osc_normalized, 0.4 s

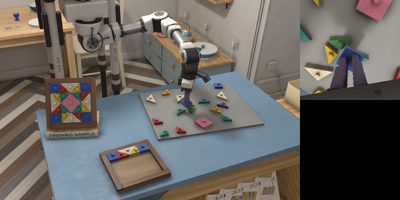R 636 338 82, -1 0 -100, 79 -61 -1, 11. Base. Camera 1786 -343 936, -77 33 -54, 39 92 1

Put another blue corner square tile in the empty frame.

[0.427, -0.567, 0.003, 0.008, 0.009, -0.044, 1.00, 0.000, 0.000, 0.000]
